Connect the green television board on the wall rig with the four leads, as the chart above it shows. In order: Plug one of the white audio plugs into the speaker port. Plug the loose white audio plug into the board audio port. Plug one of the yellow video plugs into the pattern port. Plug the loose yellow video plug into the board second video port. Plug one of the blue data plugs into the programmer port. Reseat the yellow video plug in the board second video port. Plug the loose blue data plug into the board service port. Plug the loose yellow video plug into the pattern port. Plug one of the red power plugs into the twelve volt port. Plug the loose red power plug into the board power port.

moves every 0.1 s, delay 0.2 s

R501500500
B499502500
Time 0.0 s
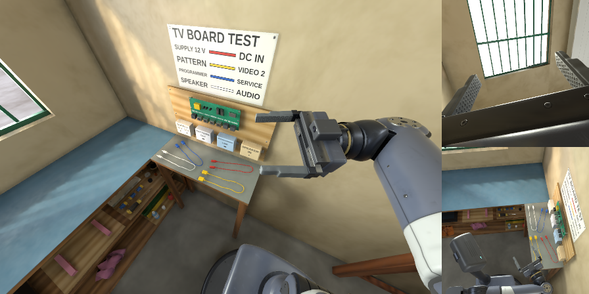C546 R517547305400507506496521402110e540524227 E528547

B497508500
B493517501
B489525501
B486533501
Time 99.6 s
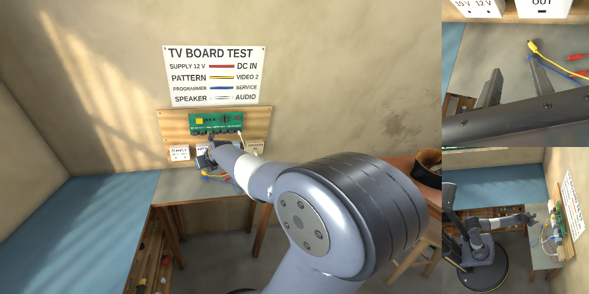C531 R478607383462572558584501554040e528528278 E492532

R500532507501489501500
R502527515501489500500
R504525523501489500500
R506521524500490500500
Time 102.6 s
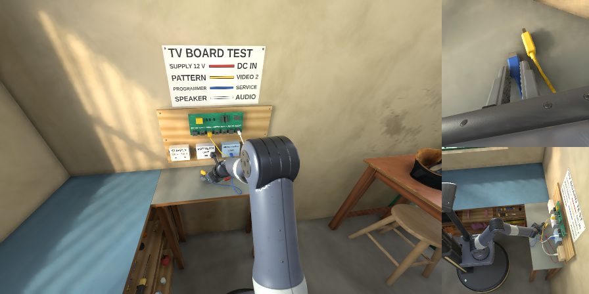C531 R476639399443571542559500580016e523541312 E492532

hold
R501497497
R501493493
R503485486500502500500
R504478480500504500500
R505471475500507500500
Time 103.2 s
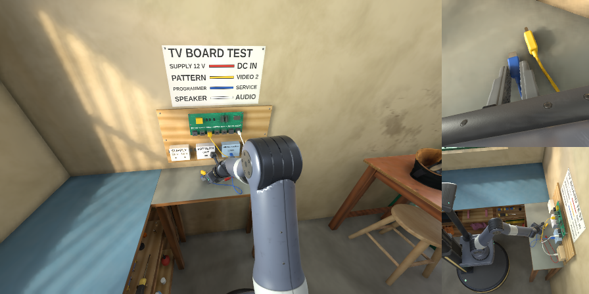C531 R477636396443571542560500580016e524539308 E492532

R506468474500510500500
R507465472500512500500
R507465474500513500500
R508465479500512500500
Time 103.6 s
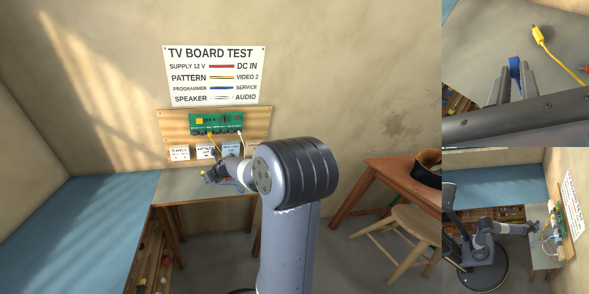C531 R479622385450571550571500570016e527531289 E492532

R510465485500512501500
R513463491499513501500
R515460496499514500500
R517458500499515500500
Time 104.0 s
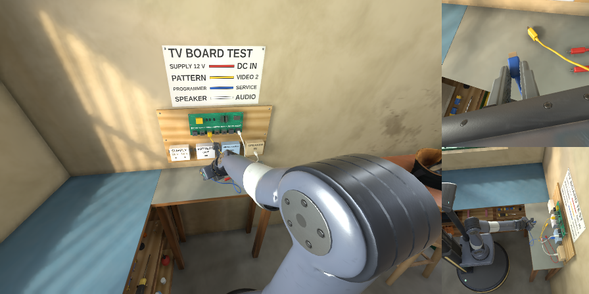C531 R483607379460570559583501556016e531528272 E492532

R519456502500515500500
R523460507500515500500
R528463513500515500500
R531471521500513500500
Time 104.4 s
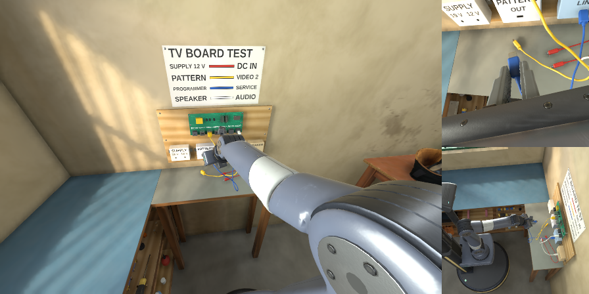C531 R492588380474571566593501536016e534527263 E492532

R534478527500511500500
R533488532500509500500
R530496535500507500500
R525503536500505500500
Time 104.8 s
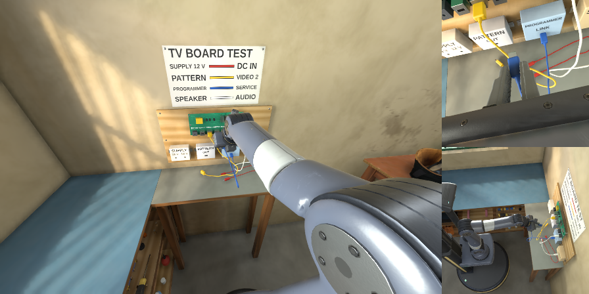C531 R505579391485571569598501520016e532527268 E492532

R521506534501504500500
R515506524
R510503515
R505501507
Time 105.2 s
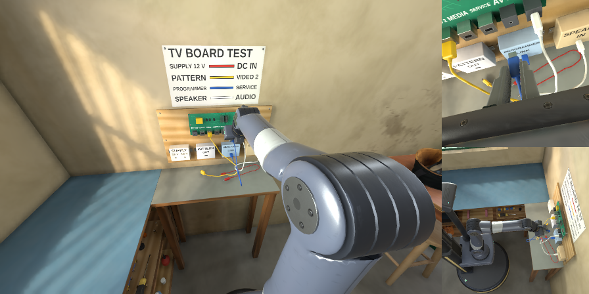C531 R514581405489571570599501515016e531529280 E492532

hold
hold
hold
hold
R497499501
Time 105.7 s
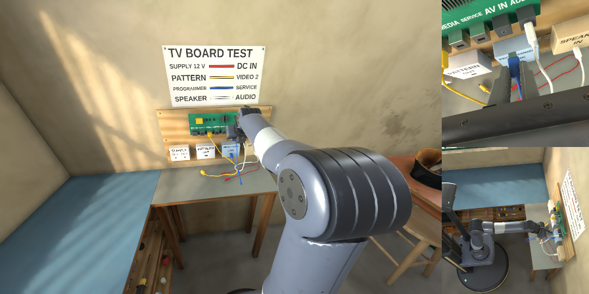C531 R515581407489571570599501515016e531529282 E492532

R493498502
R488496503
R484495505
R482495506
R482496507
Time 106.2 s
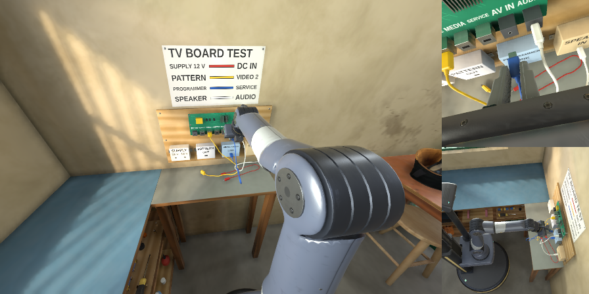C531 R512580408489571570599501515016e530529284 E492532

R487497507500500500500
R493498507
R497499507
R499498508
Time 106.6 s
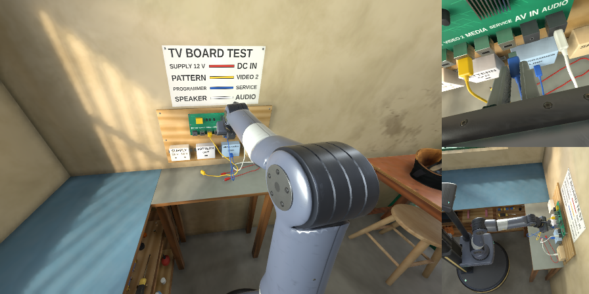C531 R505579411489571570599501514016e528530288 E492532

R500499508
R500500508
R499500510
R499500511
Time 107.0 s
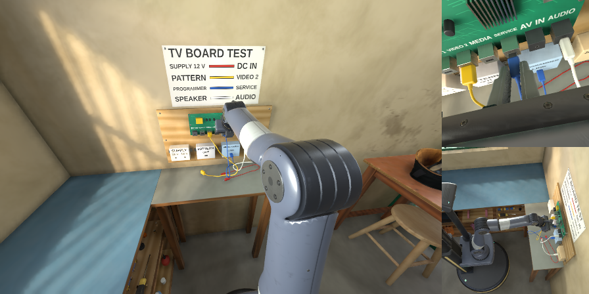C531 R504579414489571569599501515016e528531291 E492532

R499500512
hold
R500500506
R500500502
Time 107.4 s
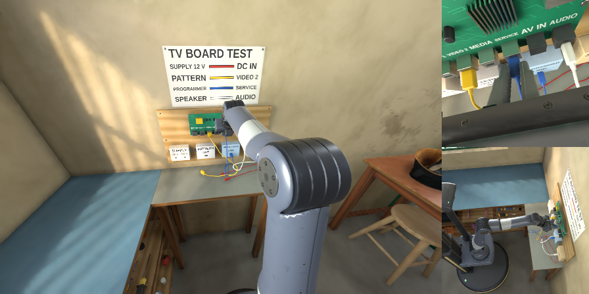C531 R504579416490572568599501515016e527532293 E492532

R501500500
R501500498
hold
R501499498
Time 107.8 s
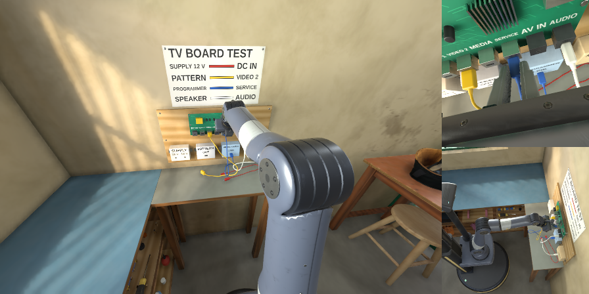C531 R504579415489571570599501515016e528531291 E492532

hold
hold
R501499498500500500513
hold
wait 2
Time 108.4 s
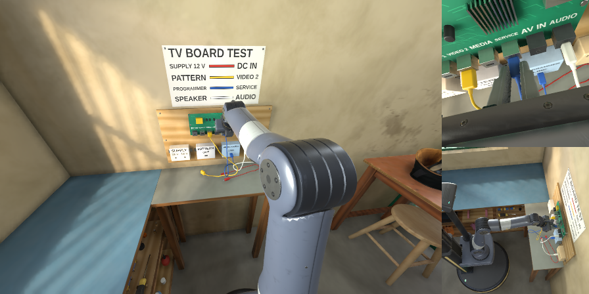C531 R504579415489571570599501515021e528531291 E492532

R501498498
R501495496
R502491490
R503486481
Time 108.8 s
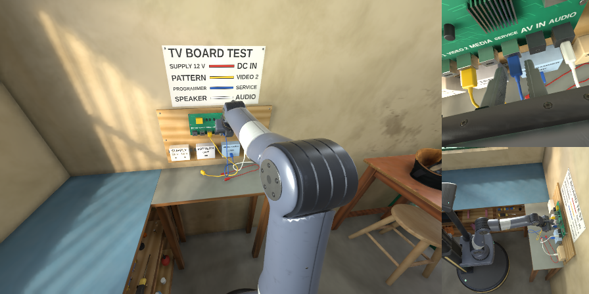C531 R504578414489571570599501515029e528531290 E492532

R499485472500500500505
R492488467500499500500
R481494465500498500500
R469499467500497500500
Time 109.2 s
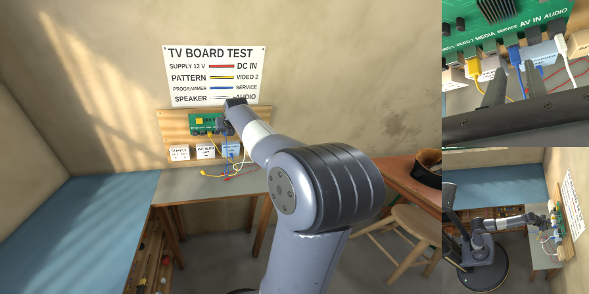C531 R504573405489571570599501515033e529529280 E492532

R462508470499495500500
R463519476499494500500
R466530481500493500500
R470539487500493500500
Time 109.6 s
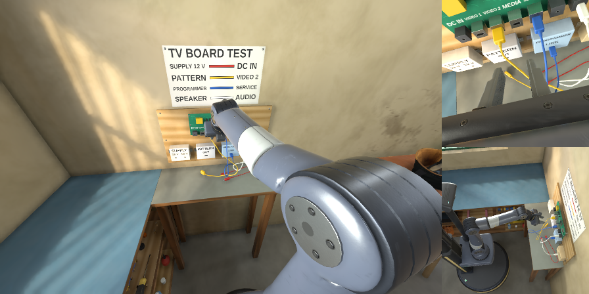C531 R490575392485571569598500520034e530528272 E492532

R475545491500492500500
R482549496500491500500
R489551501500491501500
R494552505500492501500
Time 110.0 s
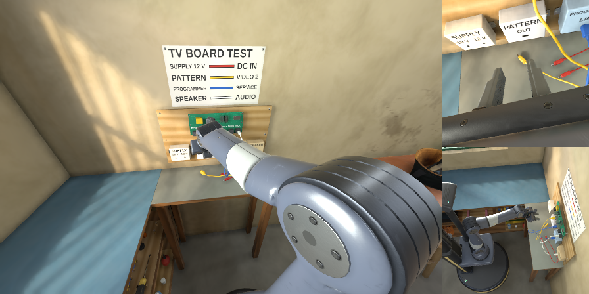C531 R478592387478571567595500531034e528528275 E492532

R498550510501493500500
R502544514501493500500
R505536519500494500500
R508529524500495500500
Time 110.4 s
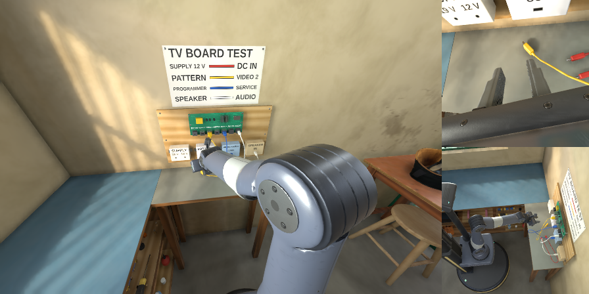C531 R475615390470570565591500542034e523531287 E492532

R508520523500496500500
R507514517500497500500
R504507509
hold
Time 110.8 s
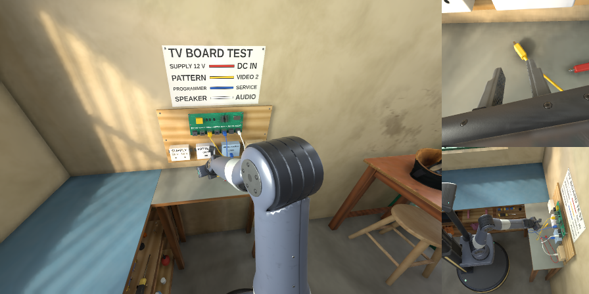C531 R478626399466570562588500548034e521535299 E492532

R501499500
hold
hold
R500499499500502501513
R500499499499504503500
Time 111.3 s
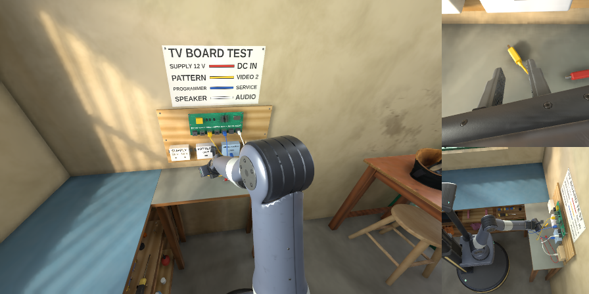C531 R479628401465570562587500549034e521535300 E492532

R500499500497507506500
R500499501495511508500
R500499500494513509500
R500499500494514509500
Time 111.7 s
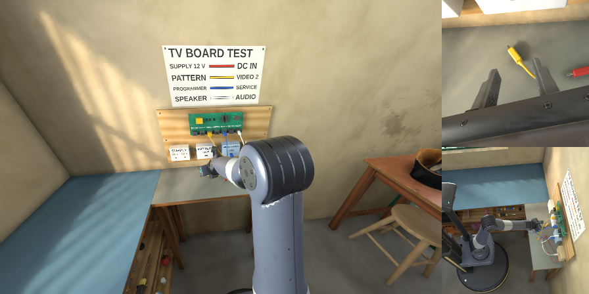C531 R479628401466570563591507541047e521535300 E492532

R500499500493515510500
R500499500493515510500
R500499500494513510500
R500499500495511509500
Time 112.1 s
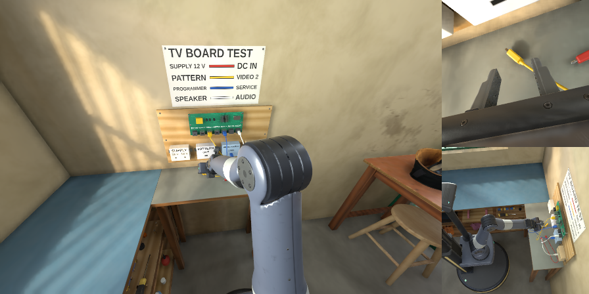C531 R478627401470572563595523519047e520535300 E492532

R500499500496509506500
R500499500498506503500
R500499500499503502500
hold
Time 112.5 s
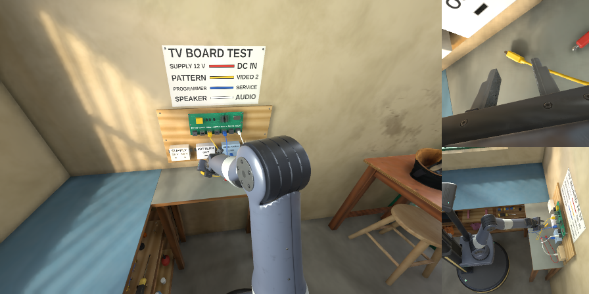C531 R478627401472573562594534503047e520536300 E492532

hold
R501500499
R501500499500499500484
R501500500501498499500
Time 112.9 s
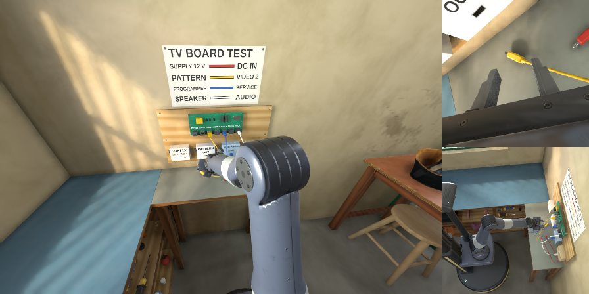C531 R478627401472573562594535501047e520536300 E492532

R501500501502496497500
R500502502504492495500
R499503503505488494500
R499504503505486493500
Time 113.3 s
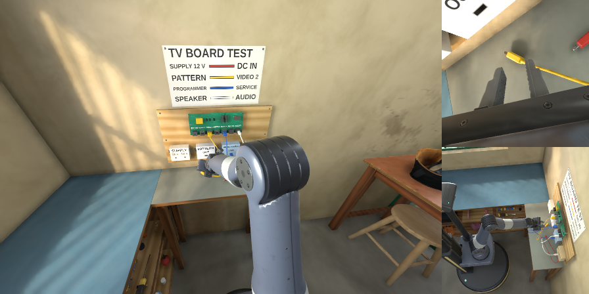C531 R478628402470572562595531509031e520536301 E492532

R500503503505486493500
R500503503506486492500
R500504503506486492500
R499504503506486492500
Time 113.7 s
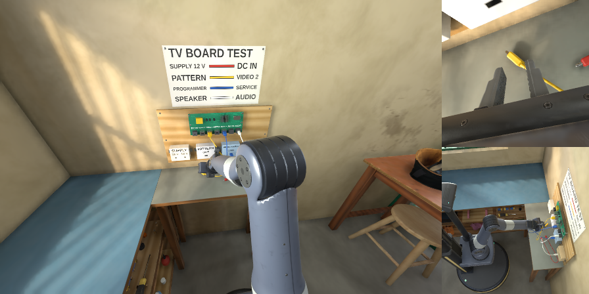C531 R478630404465571561593520530031e520537303 E492532

R499504503506486492500
R499504503505487493500
R499505504504488494500
R497507505504491495500
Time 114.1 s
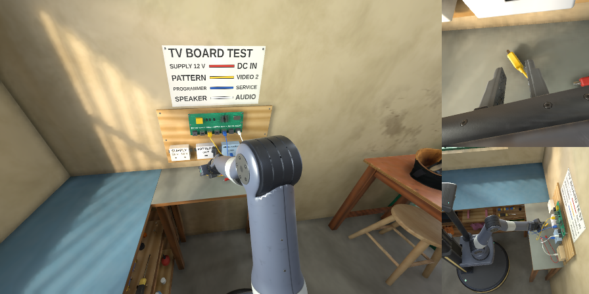C531 R477632405461570559586506550031e520538306 E492532

R496509506502495497500
R495509508501498499500
R495509508
R496507505
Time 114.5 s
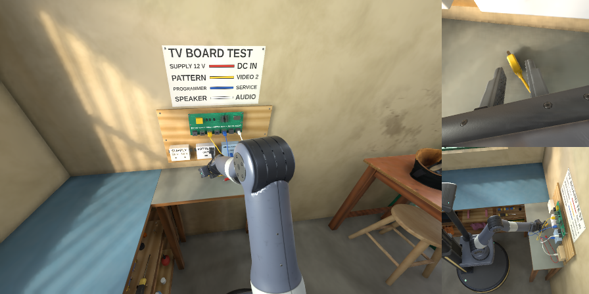C531 R475636408459570558582500558031e519541310 E492532

R497504503
R499501502
hold
hold
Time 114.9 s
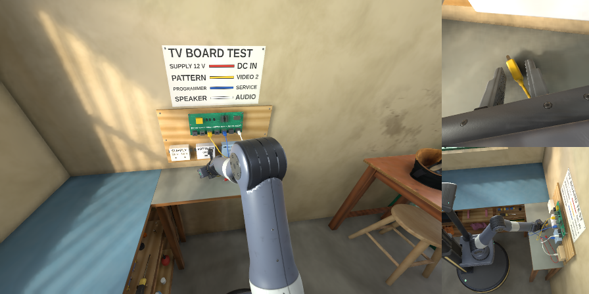C531 R474638410459570558582500558031e518543313 E492532

hold
R501499499500500500469
hold
hold
hold
